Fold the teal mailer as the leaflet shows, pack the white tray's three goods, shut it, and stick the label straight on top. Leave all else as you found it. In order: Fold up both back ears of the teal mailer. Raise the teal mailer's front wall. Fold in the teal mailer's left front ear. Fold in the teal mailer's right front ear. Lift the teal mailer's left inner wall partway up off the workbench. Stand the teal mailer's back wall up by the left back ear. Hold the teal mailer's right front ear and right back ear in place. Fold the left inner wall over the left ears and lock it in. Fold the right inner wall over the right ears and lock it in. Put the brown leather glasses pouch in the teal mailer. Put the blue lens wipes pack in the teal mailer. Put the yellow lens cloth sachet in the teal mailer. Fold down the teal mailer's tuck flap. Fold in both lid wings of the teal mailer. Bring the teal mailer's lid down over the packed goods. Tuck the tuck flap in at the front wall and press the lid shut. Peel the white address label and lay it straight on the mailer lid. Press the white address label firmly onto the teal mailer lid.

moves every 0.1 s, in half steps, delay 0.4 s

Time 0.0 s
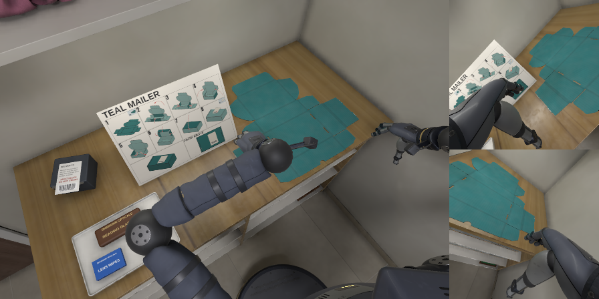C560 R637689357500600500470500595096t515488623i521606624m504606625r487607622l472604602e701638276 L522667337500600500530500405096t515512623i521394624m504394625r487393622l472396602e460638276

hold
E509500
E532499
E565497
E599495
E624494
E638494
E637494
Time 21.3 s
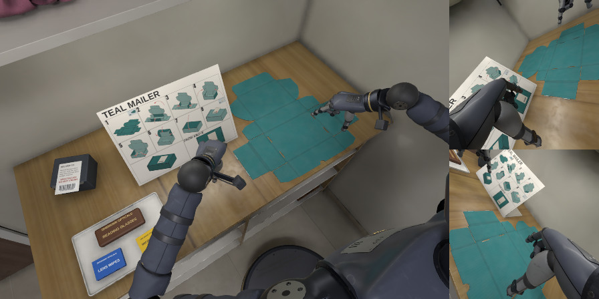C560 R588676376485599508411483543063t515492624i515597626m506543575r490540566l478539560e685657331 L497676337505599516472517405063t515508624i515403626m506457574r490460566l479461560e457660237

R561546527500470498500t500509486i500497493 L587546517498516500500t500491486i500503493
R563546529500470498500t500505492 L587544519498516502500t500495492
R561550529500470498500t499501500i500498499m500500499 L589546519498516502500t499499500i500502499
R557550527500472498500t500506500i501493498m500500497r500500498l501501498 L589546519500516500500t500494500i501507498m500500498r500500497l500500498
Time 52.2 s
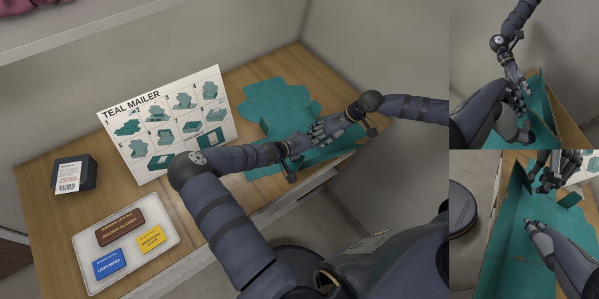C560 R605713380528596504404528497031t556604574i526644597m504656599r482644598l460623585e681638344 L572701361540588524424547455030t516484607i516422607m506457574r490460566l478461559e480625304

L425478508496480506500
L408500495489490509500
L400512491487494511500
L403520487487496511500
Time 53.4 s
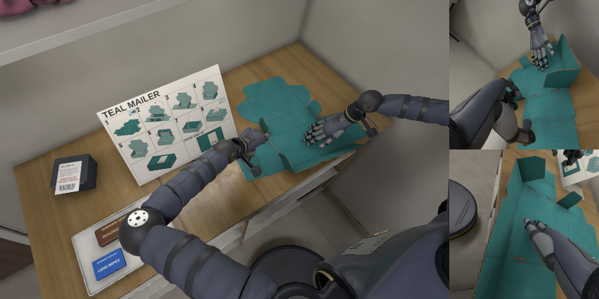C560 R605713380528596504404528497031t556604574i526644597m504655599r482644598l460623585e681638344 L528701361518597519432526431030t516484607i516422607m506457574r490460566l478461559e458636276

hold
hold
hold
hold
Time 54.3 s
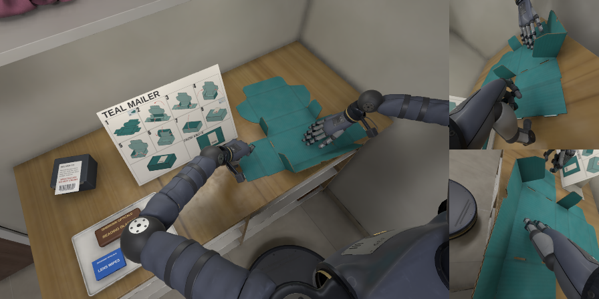C560 R605713380528596504404528497031t556604574i526644597m504655599r482644598l460623585e681638344 L516714357510599510429514431030t516484607i516422607m506457574r490460566l478461559e457641273

R498490498e473492523 L514476509504500496500
R496476498e475484523 L515470511504500494500
R500466498 L518468509504500494500
R512440501m500489507 L518468509504500494500
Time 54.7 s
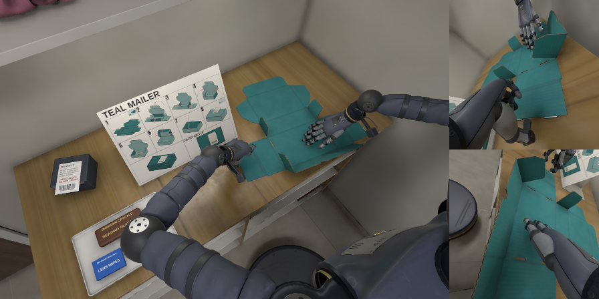C560 R605713380528596503404528497030t556604574i526644597m504655600r482644598l460623585e681638344 L516713357510599510429514431030t516484607i516422607m506457574r490460566l478461559e458640274

R522416499m500512492 L520470509504500496500
R526414491500500500500m501523483 L521472511
R525430485500500508500m501523482 L523476513498498502500e509478526
R521456487499502518500m501514487 L525480517496498504500e512476533
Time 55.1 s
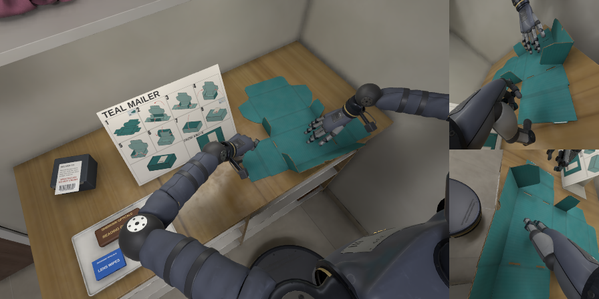C560 R605706380535594502406535497016t556604574i526644597m504627623r482644598l460623585e679635347 L520707360514598513430519431030t516484607i516422607m506457574r490460566l478461559e457639273

R519478489499504528500m500506493 L525480519496498504500e514478533
R517488487498504534500 L525480519496498504500
R515488485500502536500m500501499 L525480519496498506500
R515490483500502536500 L527482519496498506500
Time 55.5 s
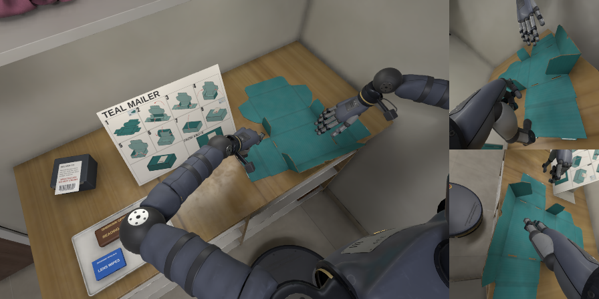C560 R610689378532595502405532497028t556604574i526644597m504649606r482644598l460623585e685629343 L525701362514598514430520431030t516484607i516422607m506457574r490460566l478461559e458636276

R515492483500504536500 L527482521496498506500
R515494483500504536500 L527484523494498506500
R515494481500502534500 L529484524494498506500
R513494481500502534500 L529482522494498506500
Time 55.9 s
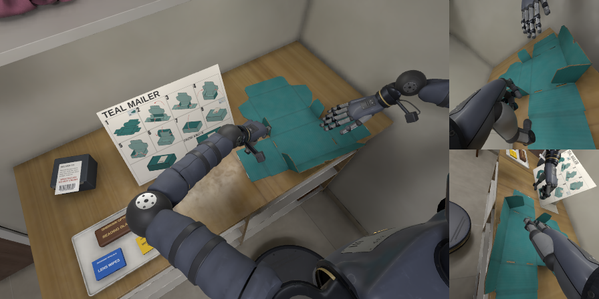C560 R612686375507600501400507499030t556604574i526644597m504653602r482644598l460623585e695626333 L530696367511599510431515429030t516484607i516422607m506457574r490460566l478461559e461631283

R513494481500502536500 L527482521494498506500
R515494479500504536500 L527484521494498506500e532480536
R515494481500504536500 L527482521496498506500e532478534
R513496481500502536500 L527484521496500506500e531482528
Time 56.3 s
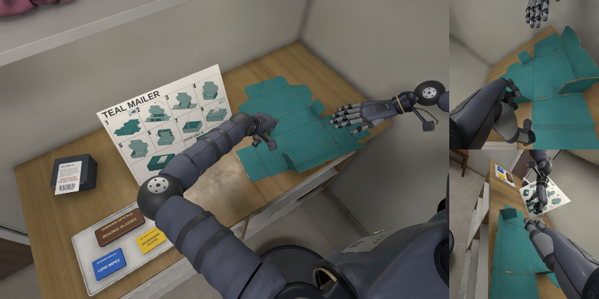C560 R614684371480598501402480501030t556604574i526644597m504653602r482644598l460623585e703623322 L536693372506600506431509428030t516484607i516422607m506457574r490460566l478461559e466628291

R513496483500502532500 L527484521496500506500
R507498490499502520500 L515492513
R500498498500500508500
L498500500
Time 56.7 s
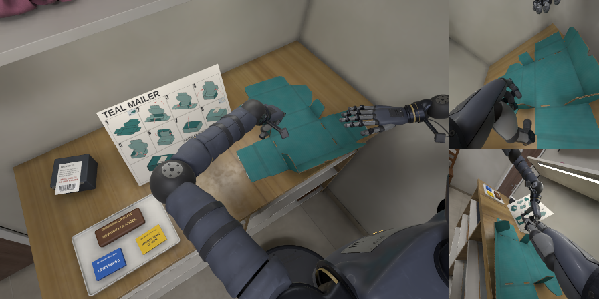C560 R616683367455589502411455503030t556604574i526644597m504653602r482644598l460623585e707618315 L542689376502600502432503427030t516484607i516422607m506457574r490460566l478461559e473624298

hold
hold
hold
R502500498 L500500498
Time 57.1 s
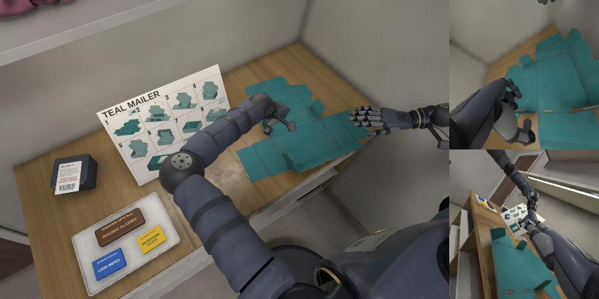C560 R617682365444583503417444504030t556604574i526644597m504653602r482644598l460623585e708617313 L545687378500600500432500427030t516484607i516422607m506457574r490460566l478461559e477622302

R502498496 L498498496
R500498494 L498498496
hold
hold
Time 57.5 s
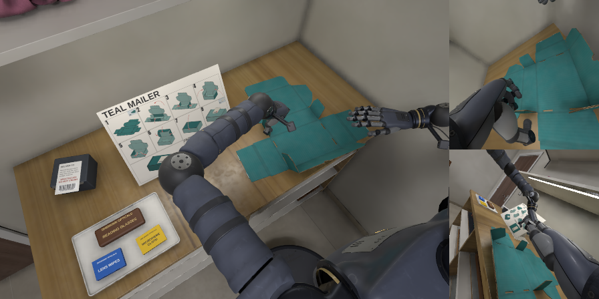C560 R617682365444583503417444504030t556604574i526644597m504653602r482644598l460623585e708617313 L545687378500600500432500427030t516484607i516422607m506457574r490460566l478461559e477622302

hold
Rt503498501i500498502m500499501
Rt518481512i496490511m499482514r501492508l500499502
Rt521452530i492478520m499429521r503455523l502482514
Rt501424544i490468523m501398490r506411506l511439515
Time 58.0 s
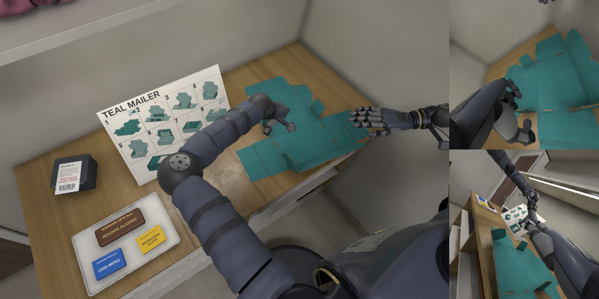C560 R617682364444583503417444504030t556604574i526644597m504653602r482644598l460623585e708616313 L544687378500600500432500427030t516484607i516422607m506457574r490460566l478461559e477622301

Rt458409540i493473517m503413461r507408467l517420486
Rt441427523i496482509m503457455r505440450l514438462
Rt456455505l510474460
Rt480479497m500498493r501497488l506497480
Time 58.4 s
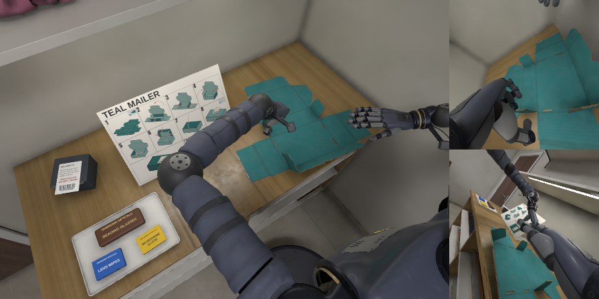C560 R617682364444583503417444504030t571587585i523635606m503630619r483633608l461620589e708616313 L544687378500600500432500427030t516484607i516422607m506457574r490460566l478461559e477622301

Rt491492497m500500495r500500494l502500494
R500504500t494509500i500492502r500501495l501500498 L522508507
R500512500t496516500i500488502 L559522523
R502520500t498516497i500489501 L586534535
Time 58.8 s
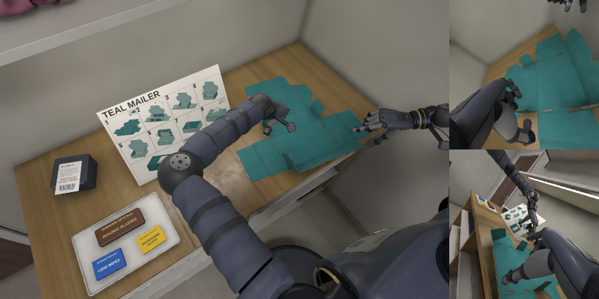C560 R617682364444583503417444504064t524496626i515607623m506544580r490540573l477539566e708616313 L544687378500600500432500427030t516484607i516422607m506457574r490460566l478461559e477622301

R502522502t499513491i500488495 L594536539e586522549
R500520502t500513484i500489490 L578546532e578526538
R500520500i501486483 L553562521500498500500e563538523
R498518498t500504492i500494490 L528582509e548554511
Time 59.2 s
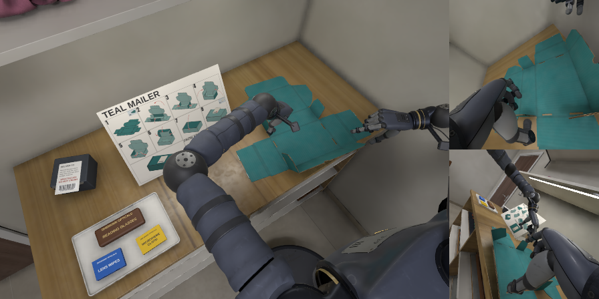C560 R617683364444583503417444504059t516497624i515599625m506544575r490540566l479539560e708617313 L550689380500600500432500427030t516484607i516422607m506457574r490460566l478461559e482624305

R498518498t500501497i500497493 L510598503e534560500
R500520500t500501500i500500501 L502586500e524556495
R500522500t500506499i500494499m500500497r500500498l501501498 L500556502e515544491
R500520500t500502500i500498500m500500499r500499500l500500499 L500532500
